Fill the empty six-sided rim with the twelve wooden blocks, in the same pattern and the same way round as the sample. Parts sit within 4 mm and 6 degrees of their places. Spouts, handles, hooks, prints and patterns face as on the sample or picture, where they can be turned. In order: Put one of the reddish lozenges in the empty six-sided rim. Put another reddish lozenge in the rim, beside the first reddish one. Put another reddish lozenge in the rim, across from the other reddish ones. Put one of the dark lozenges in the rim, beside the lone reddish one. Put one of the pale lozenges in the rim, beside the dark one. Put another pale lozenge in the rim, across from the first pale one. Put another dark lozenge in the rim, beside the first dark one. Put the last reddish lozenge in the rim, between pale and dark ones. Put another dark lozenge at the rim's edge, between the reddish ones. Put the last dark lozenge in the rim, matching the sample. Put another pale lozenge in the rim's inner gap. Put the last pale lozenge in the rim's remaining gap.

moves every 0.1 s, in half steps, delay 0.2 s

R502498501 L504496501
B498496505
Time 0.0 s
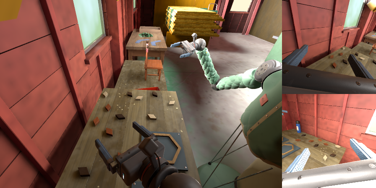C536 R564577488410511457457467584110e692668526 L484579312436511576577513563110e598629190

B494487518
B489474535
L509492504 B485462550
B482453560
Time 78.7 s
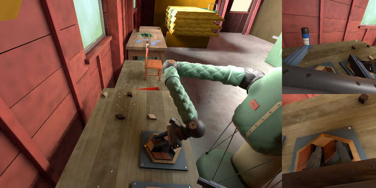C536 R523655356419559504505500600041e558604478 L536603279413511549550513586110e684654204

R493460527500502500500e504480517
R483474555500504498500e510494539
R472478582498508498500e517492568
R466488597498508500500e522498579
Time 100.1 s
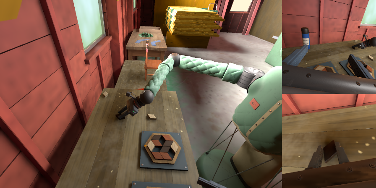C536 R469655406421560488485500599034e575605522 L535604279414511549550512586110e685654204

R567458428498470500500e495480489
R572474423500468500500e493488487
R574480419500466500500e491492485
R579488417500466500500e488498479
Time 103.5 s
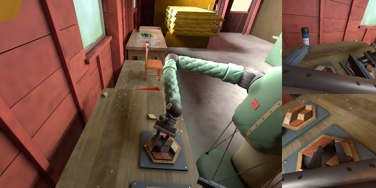C536 R523653346456560433416500555034e567602506 L536603279413511549550513586110e685654204

hold
hold
hold
R502480502e497484490
R499466506500500500512e500474498
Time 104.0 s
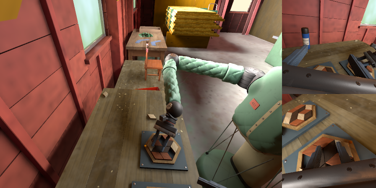C536 R523653346456560433416500555041e567602506 L536603279413511549550512586110e685654204

R484464524500498500500e507470511
R465476551500496500500e517474532
R449484573498496500500e525476549
R437492588498496500500e529480553
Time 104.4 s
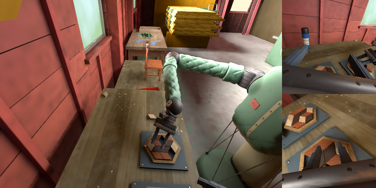C536 R521648349457560433416500554053e569596510 L536604279414511549550512586110e685654204

R435494592500496500500e529476549
R435496592500496502500e528484545
R435494592500496502500e526490541
R435496592500496500500
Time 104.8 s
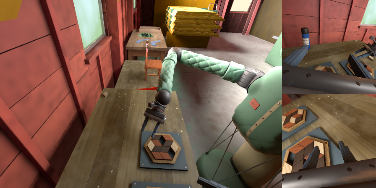C536 R508647367459560431414501551053e576591522 L536603279414511549550513586110e685654204

R434496594500496500500
R435498592500496500500
R435500592500496500500
R435500592500496500500
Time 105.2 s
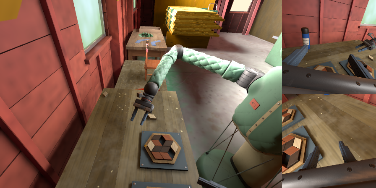C536 R493647386461559430413500549053e582594532 L536603279413511549550513586110e685654204

R437498590500494502500
R437498590
R434500594500496500500e502546504
R435500592500496500500e500540500
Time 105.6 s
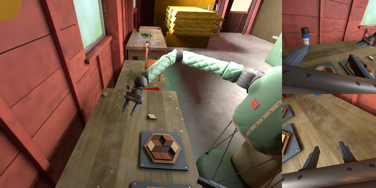C536 R479647406464559428411500545053e586605538 L535603279413511549550513586110e685654204

R432500594500496502500e495536493
R435502590498496502500
R435500592498496500500
R437504590500496500500
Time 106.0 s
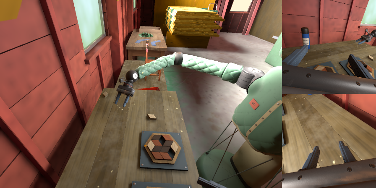C536 R464648425466559427410500543053e587612539 L535603279414511549550512586110e685654204

R435502590500496502500
R435504592500496500500
R435506592500496500500
R435508590
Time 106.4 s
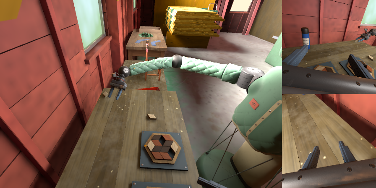C536 R450649444468559425408500539053e584617535 L535603279413511549550513586110e685654204

R442512583500498502500
R451514570
R467516547500498500500
R485518525502498500500
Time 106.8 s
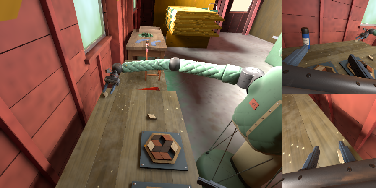C536 R437652462470558424407500537053e578620526 L535603279413511549550513586110e685654204

R495510512
R500502504
hold
hold
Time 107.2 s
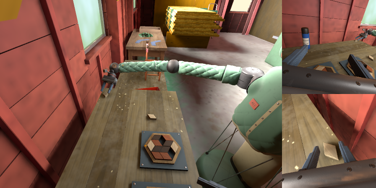C536 R433655467471559424407500536053e576621522 L535604279414511549550512586110e685655204

hold
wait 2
R504496500
hold
hold
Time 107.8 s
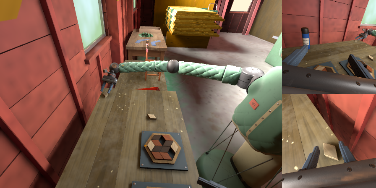C536 R433655467471559425407500536053e576621522 L535603279413511549550513586110e685654204

hold
R502506500
R502512498500498500500
R502510498
R502502498
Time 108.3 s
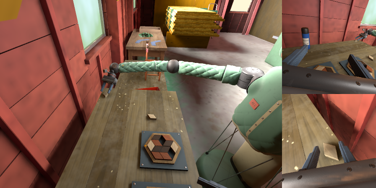C536 R433656466471559425407500536053e575622522 L536603279413511549550513586110e685654204

hold
R504496502498500500477
hold
hold
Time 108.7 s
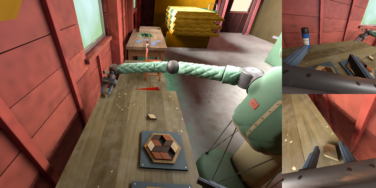C536 R433657466472559424406500535053e575622521 L535603279413511549550513586110e685654204

hold
hold
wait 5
R506478497e491488485
R515458487
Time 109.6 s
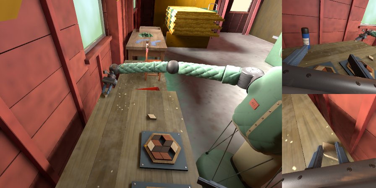C536 R433657466472558424406501535034e575622521 L535603279413511549550513586110e685654204

R535448467
R556456445500502500500
R567466432500504500500
R571476429500504500500
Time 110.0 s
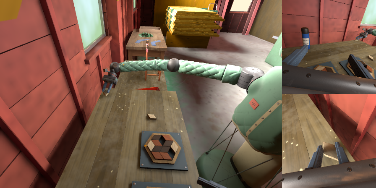C536 R438650461471559424407500536034e580617529 L535604279414511549550512586110e685655204

R574482423500504500500
R572486425500504500500
R572488423498504500500e512484517
R574488423498504500500e513480515
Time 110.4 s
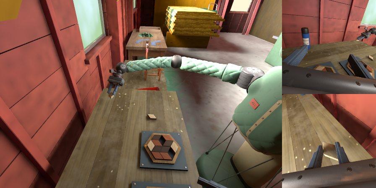C536 R452645445469559426408500539034e586615538 L536603279413511549550513586110e685654204

R574490425500504500500
R574492427500504500500
R574496425500504500500
R572494423500504500500
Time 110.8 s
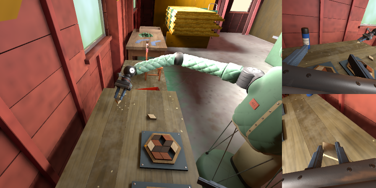C536 R468644428466559427409500542034e590609543 L536603279413511549550513586110e685654204

R572494425500504500500
R576496423
R574496425500504500500e486462481
R576498421500504500500
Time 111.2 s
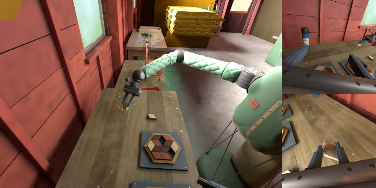C536 R483643412463559428411500545034e590603543 L535604279414511549550512586110e685654204

R574496423500504500500
R572498425500504500500
R574500425500504500500
R576500423500504500500
